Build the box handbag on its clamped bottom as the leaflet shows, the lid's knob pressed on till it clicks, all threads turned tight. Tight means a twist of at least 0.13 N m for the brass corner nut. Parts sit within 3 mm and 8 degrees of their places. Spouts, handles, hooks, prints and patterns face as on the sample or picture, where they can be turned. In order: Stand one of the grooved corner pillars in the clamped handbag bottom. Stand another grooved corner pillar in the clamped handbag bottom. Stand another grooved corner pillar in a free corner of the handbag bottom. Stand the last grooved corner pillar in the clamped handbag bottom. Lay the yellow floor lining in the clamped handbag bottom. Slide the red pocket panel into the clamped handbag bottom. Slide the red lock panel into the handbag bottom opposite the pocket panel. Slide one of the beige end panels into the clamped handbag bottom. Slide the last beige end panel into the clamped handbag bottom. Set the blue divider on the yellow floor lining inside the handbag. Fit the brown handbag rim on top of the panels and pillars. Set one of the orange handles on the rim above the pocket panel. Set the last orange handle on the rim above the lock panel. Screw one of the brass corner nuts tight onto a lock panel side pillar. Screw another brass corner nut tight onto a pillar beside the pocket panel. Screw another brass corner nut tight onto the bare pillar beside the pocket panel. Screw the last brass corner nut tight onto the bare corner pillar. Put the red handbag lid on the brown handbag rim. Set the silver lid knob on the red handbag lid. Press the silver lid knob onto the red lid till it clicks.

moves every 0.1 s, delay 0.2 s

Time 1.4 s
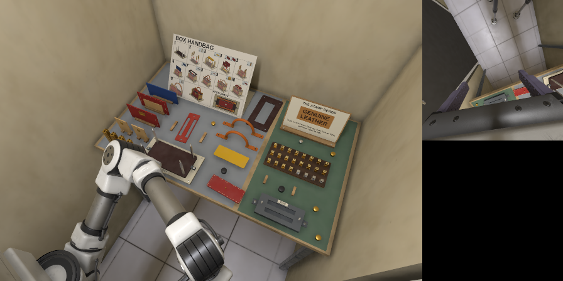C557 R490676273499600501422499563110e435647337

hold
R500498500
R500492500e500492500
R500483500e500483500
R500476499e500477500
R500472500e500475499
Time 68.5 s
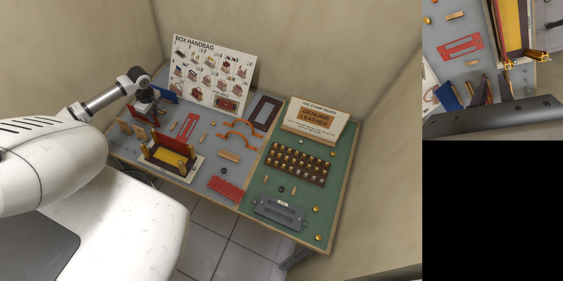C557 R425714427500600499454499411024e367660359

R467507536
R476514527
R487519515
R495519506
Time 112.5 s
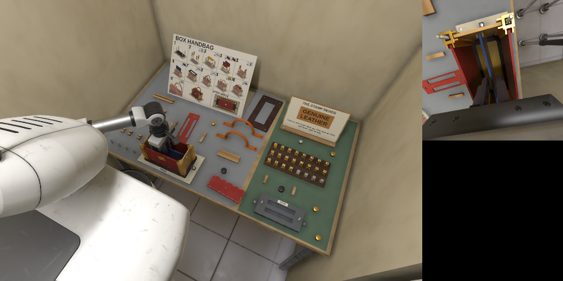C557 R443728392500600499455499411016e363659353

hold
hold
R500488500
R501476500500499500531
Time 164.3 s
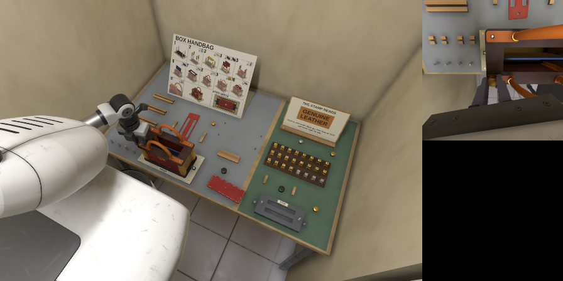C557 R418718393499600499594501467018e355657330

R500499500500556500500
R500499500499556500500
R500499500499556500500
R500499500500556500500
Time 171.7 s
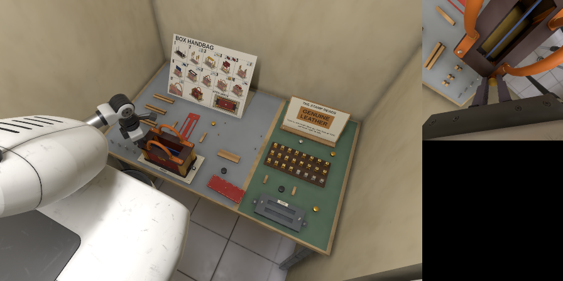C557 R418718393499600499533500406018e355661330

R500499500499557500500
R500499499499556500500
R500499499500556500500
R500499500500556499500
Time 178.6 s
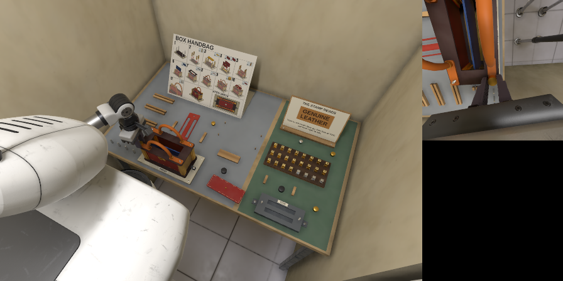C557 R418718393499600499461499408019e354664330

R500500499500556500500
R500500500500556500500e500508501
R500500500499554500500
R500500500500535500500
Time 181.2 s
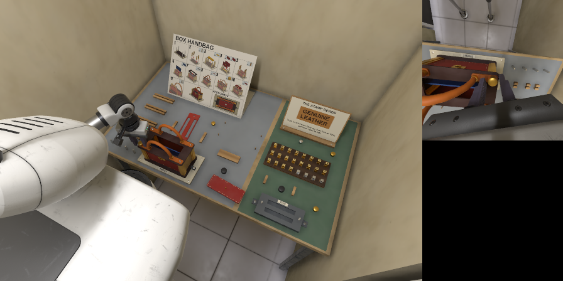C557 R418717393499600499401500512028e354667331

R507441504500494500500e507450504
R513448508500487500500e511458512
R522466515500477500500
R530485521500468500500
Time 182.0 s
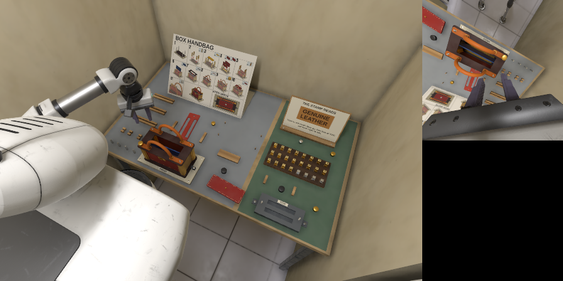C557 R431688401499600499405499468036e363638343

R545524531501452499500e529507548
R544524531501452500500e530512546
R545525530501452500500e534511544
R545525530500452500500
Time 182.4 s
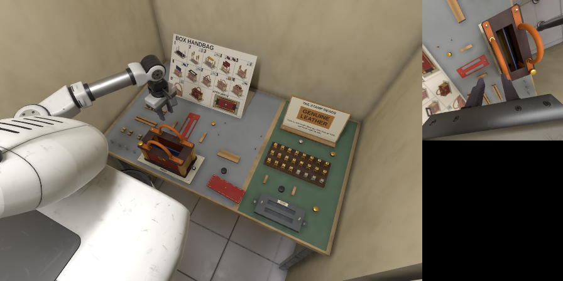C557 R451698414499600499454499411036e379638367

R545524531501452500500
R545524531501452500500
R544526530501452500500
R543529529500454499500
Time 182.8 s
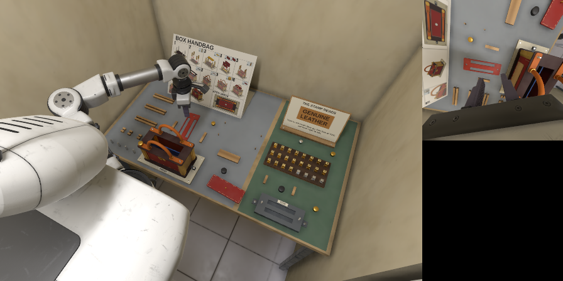C557 R470708426499600499519499402036e396640383

R539538526501459499500
R532547522501466500500
R520553515501477500500
R511552509500487500500
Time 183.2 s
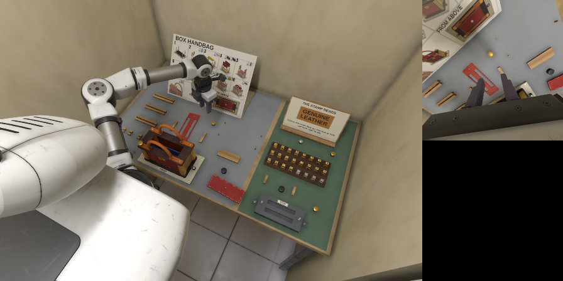C557 R485718436500600499568499427036e410644391

R504541504500494500500
R501528501
R499514499
hold
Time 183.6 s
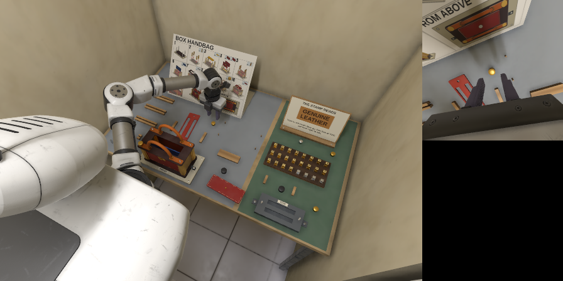C557 R491739441499600499584500445036e418655396

hold
R500500500
hold
hold
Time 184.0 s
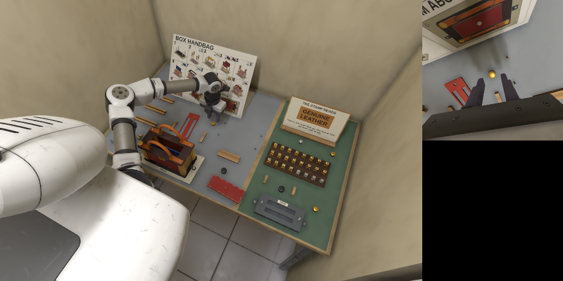C557 R491741441499600499583500445036e418656396

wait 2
R499508500
R498515500
R498520500
R499519500
R500516500501500500500
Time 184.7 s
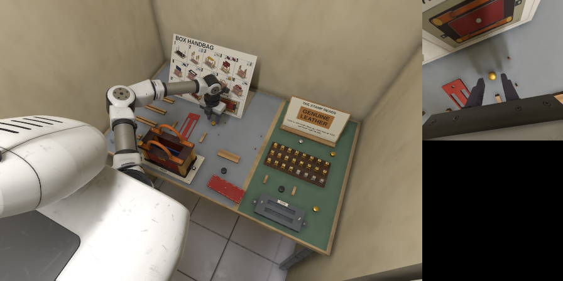C557 R491746440499600499583500445036e418658397

R500511500
hold
hold
R500500500500500500464
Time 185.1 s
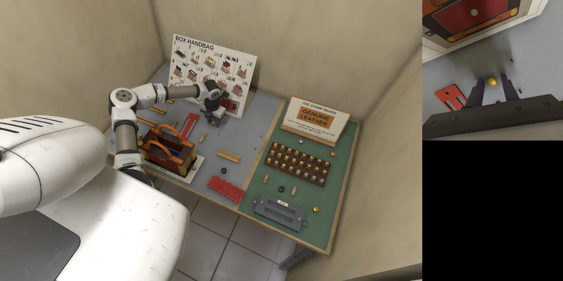C557 R491751440499600500583500445036e419661397

R500500500
hold
hold
hold
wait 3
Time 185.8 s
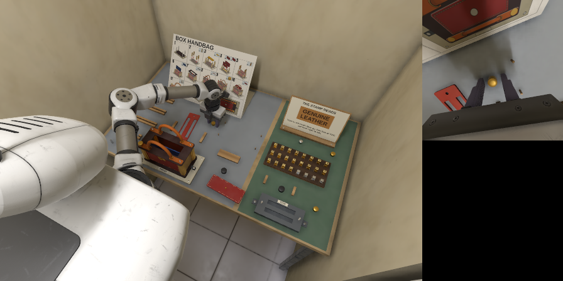C557 R491751440499600500583500445023e419661397

hold
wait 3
R499489500500499500500
R497477499500497500500
R490469495500489500500
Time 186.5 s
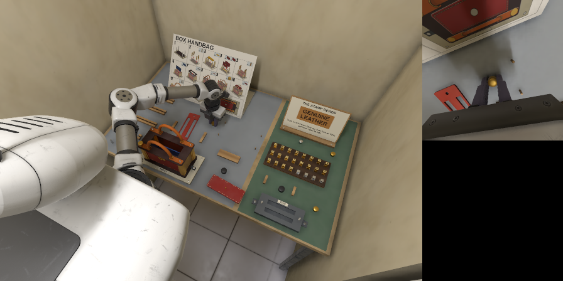C557 R490751440499600500583500445018e419661397

R482470490500480500500
R471469487500469500500
R463470483499461500500
R459469481499456500500
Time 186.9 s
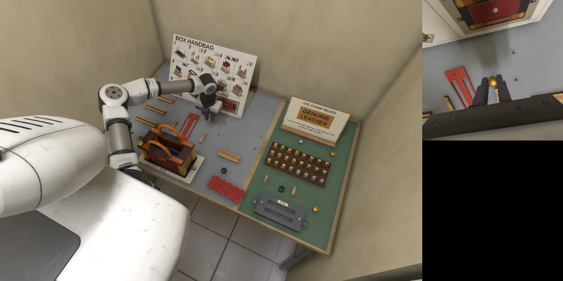C557 R485739438499600500593501462018e414653395

R458469480500454500500e463472471
R458469480500453500500e461484470
R458470480499454500500e459493468
R458469480499454500500e462494467
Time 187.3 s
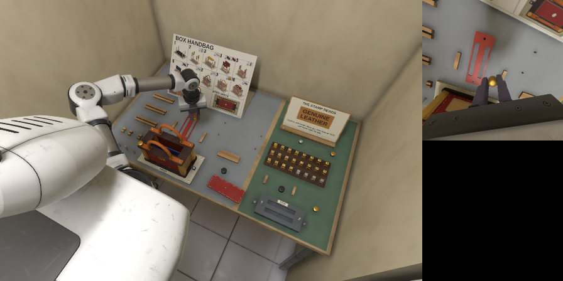C557 R469726431499600500597501524018e399641385

R457469480499454500500e463498465
R457469480500453500500e465499463
R458470480499454500500e468502463
R459470481499455500500e473498463
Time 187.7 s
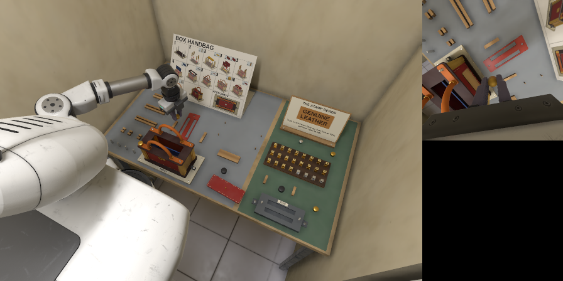C557 R449712422500600500556500583018e379639367

R461474482499457500500e475502464
R466485484500463501500e481499468
R472499487500470501500
R481517491500479500500
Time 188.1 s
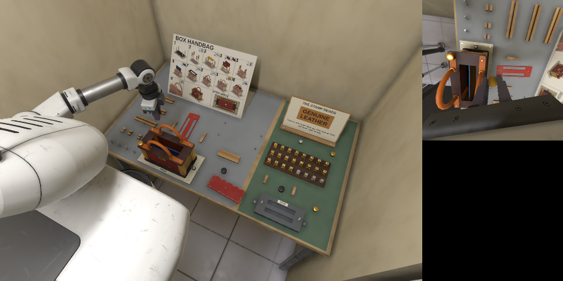C557 R435702415500600500505500600018e370638356

R487530494499486500500
R494531497499493500500
R498523500
R500512500
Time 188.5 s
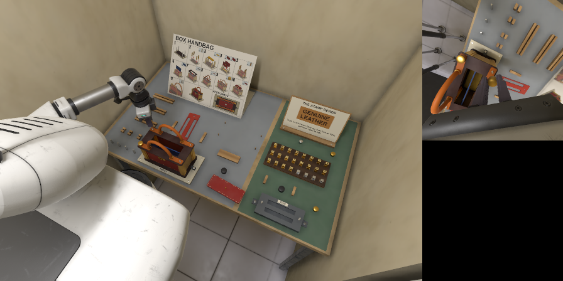C557 R427709411499600499478501597018e365640348

R500505500
hold
hold
hold
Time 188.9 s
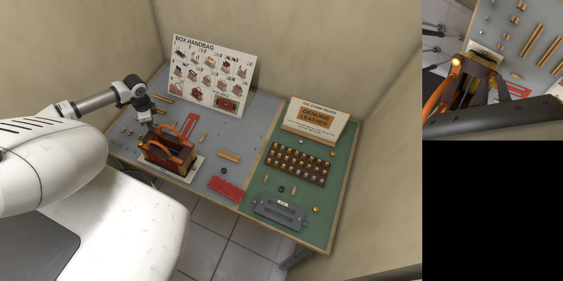C557 R427714412499600499477501597018e365642349

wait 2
R500503500500499500500
R501507499
R501510499
R500509500
R500506500
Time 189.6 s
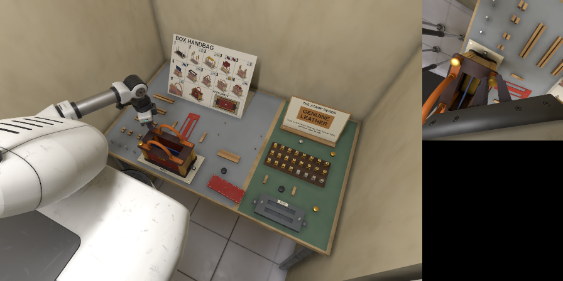C557 R427716411499600499476501597018e365643349

hold
hold
R500501500500522500500
R500501500500544500500
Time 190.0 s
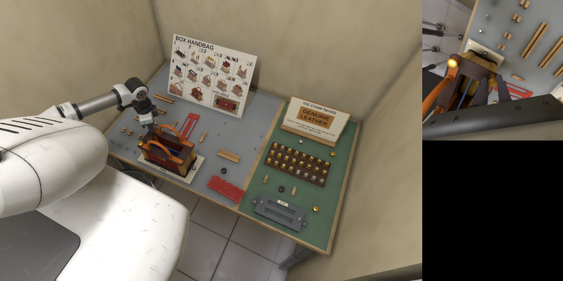C557 R427718411499600499476501597018e365644350

R500501500500555500500
R500501500500556500500e496514500
R500501499500557500500
R500501499500557500500
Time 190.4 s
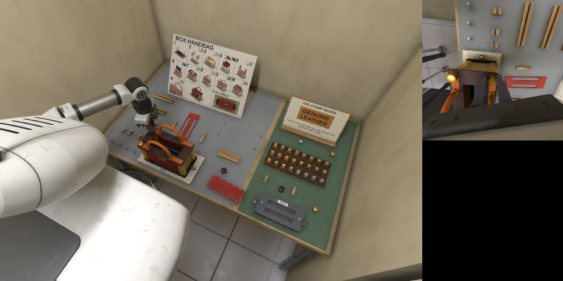C557 R427718412499600499524501597018e364646350

R500501499500557500500
R500501499500556500500
R500501499500556500500
R500501499500557500500
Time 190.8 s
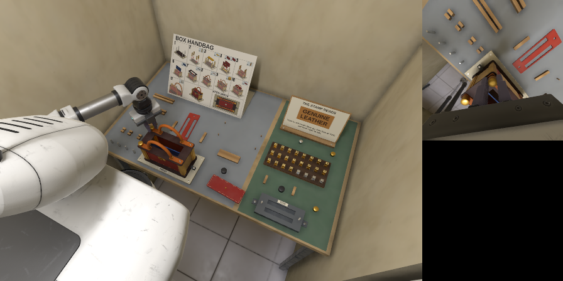C557 R427718412499600500590501543018e363651350

R500501499500557500500e498512500
R499501499499557500500
R499501499499556500500
R499501499500556500500
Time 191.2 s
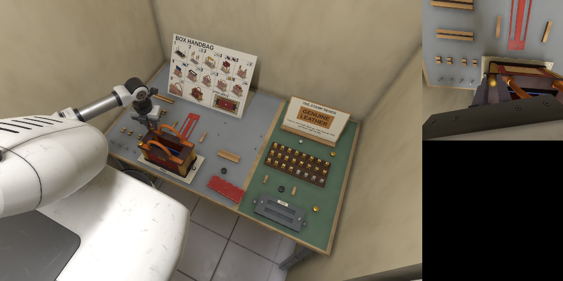C557 R428718412500600500594500466018e362655350

R499501499500557500500
R499501499500557501500
R499501499500557501500
R499501499500556501500
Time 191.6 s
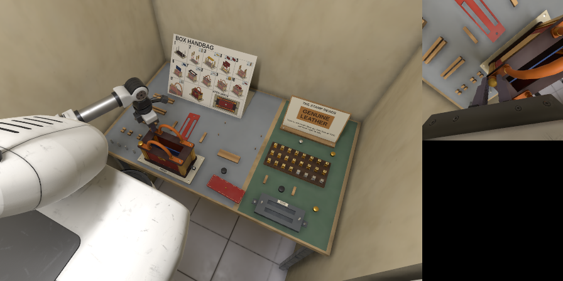C557 R428718412500600500551500414018e362657350

R499501499500556501500e499509500
R499501499500557501500
R499501499500557500500
R499501500499557500500
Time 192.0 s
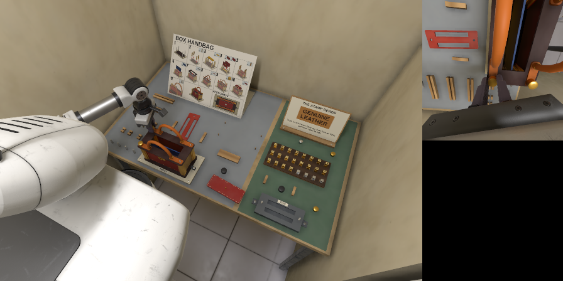C557 R428718411499600500466500406018e362661350

R499501500499556501500
R499501500500556501500
R499501500500556500500
R499501500500557500500
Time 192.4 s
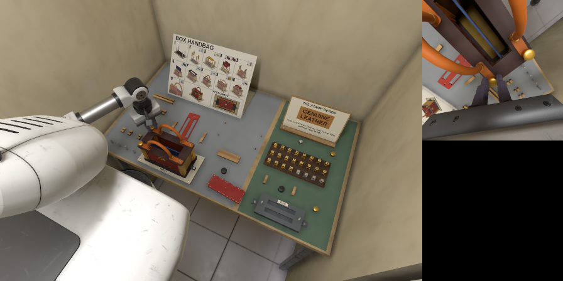C557 R428718411500600500414499450018e362662351

R499501500500557500500
R499501500500553500500e500506500
R499500500500534500500
R500500500500514500500
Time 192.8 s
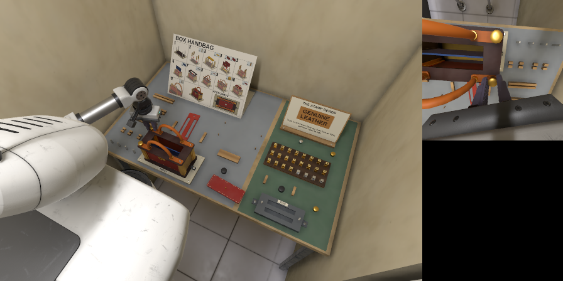C557 R428718411500600500404500526018e362663350

hold
hold
R500500500500496500510
R500500500500489500506
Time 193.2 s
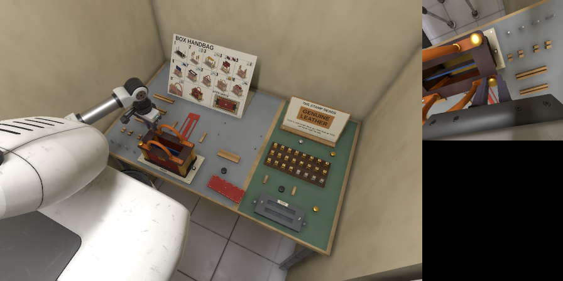C557 R428718411500600500416500554018e362664351

R500500500500472500500
R500500500500456500500
R500500500500446500500e500497500
R500500500500444500500
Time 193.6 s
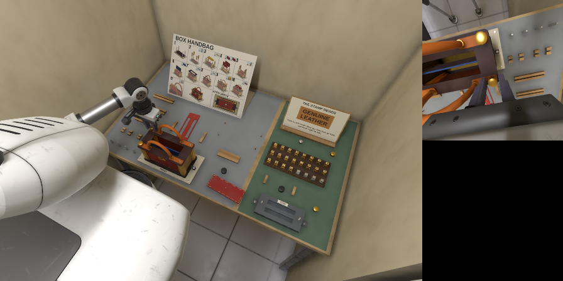C557 R428718411500600500408500538028e362664351

R500500500500444500500
R500500500500445500500
R500499500500445500500
R500500500500444500500
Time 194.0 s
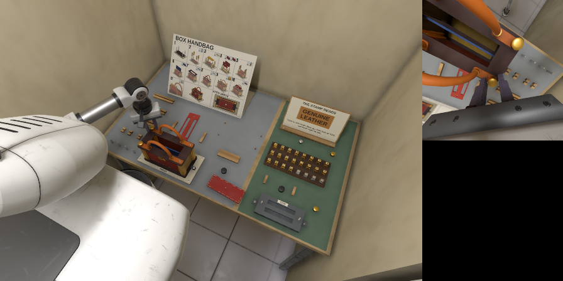C557 R428718411499600500411499454024e362661350

R500500500500444500500e500499500
R500500500500444500500
R500500500500444499500
R500500500500444500500
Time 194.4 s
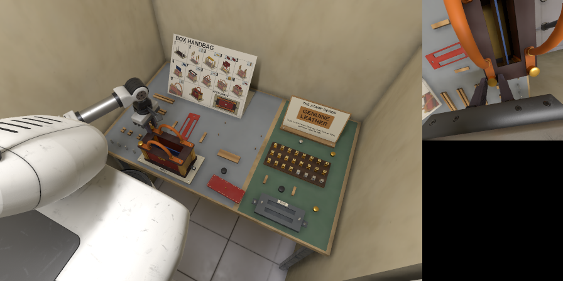C557 R428718411499600499469499405024e362660351

R500500500500444500500
R501500500500445500500
R500500500500445500500
R500500500500444500500
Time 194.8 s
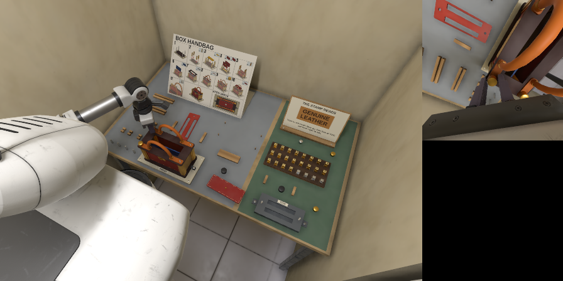C557 R428718411499600499546500411024e362657350

R500500500500444500500
R500500500501444500500
R500500500501444500500
R500500500500444500500e500496499
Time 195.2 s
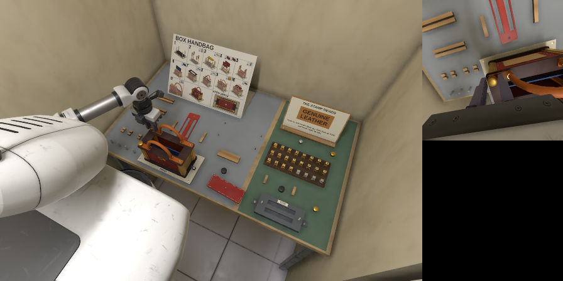C557 R428718411500600499592500461024e363655350

R500500500500445500500
R500500501500445500500
R500500500500444500500
R500500500500444499500
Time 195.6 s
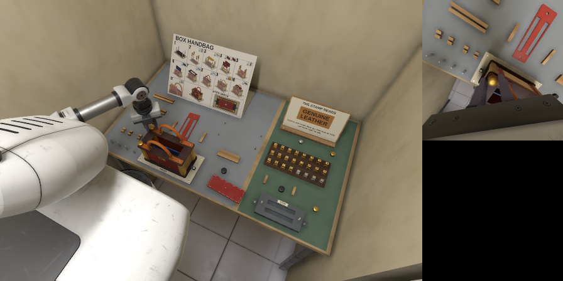C557 R428718411499600500589501546024e363651350

R500500500500444500500
R500499500500444500500
R501500500500444500500
R500500500500449500475e502493500
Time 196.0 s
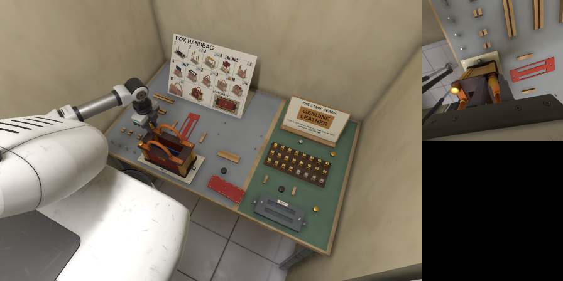C557 R428718411499600500539501592024e364648350

R500500500500470500500
R500500500500497500500
R500500500500525500500
R500500500500545500500
